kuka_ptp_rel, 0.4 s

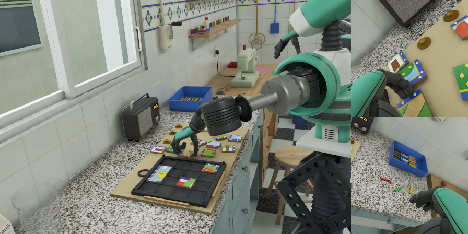R joints 93 99 -45 144 -80 91 -133, 295 -280 332, 0 -1 -100, 100 0 0, 96, tips 15 -12 123, 21 106 124, 4 106 125, -13 107 122, -28 104 102. L joints 82 74 -101 121 37 -62 82, 462 288 26, 1 0 -100, -96 -29 -1, 62, tips 15 -8 124, 24 -85 125, 6 -85 125, -10 -41 66, -21 -39 60. Torso joints 316. Base. Camera -341 1153 638, 66 -67 -36, -73 -68 -8

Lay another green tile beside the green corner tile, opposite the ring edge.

L: PTP_REL {A1 0.01, A2 -0.06, A3 0.08, A4 -0.35, A5 0.18, A6 0.19, A7 -0.26}
L: GRIP(38.3)
L: SET_thumb({thumb_x 0.4, thumb_y 0.4, thumb_z 0.2})
L: SET_index({index_x -1.0, index_y 3.3, index_z 0.0})
L: SET_middle({middle_x 0.0, middle_y 4.1, middle_z 0.1})
